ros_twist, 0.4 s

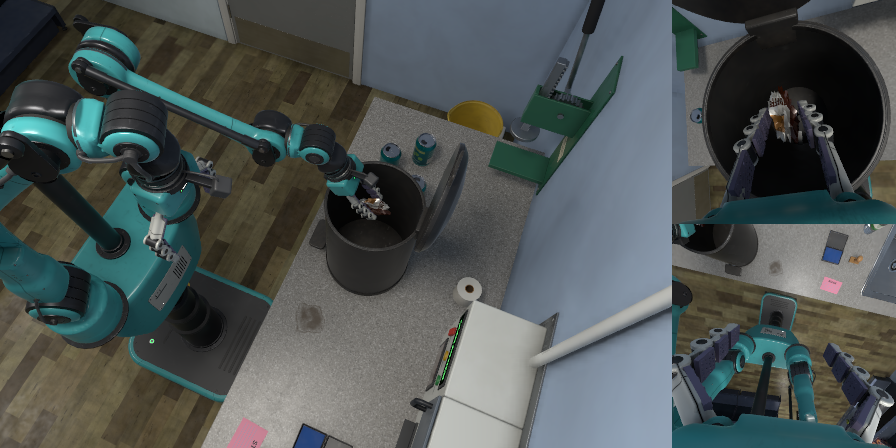R 364 -15 683, 0 0 -100, 0 -100 0, 116. L 573 308 342, 48 12 -87, 9 -99 -8, 42. Camera 713 -241 1399, -17 40 -90, 92 39 0

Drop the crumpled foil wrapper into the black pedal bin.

right_twist: {linear: {x: 0.000, y: 0.000, z: 0.000}, angular: {x: 0.00, y: 0.00, z: 0.00}}
right_gripper: {position: 0.116}
left_twist: {linear: {x: 0.001, y: 0.001, z: 0.000}, angular: {x: 0.00, y: 0.00, z: 0.00}}
left_gripper: {position: 0.078}
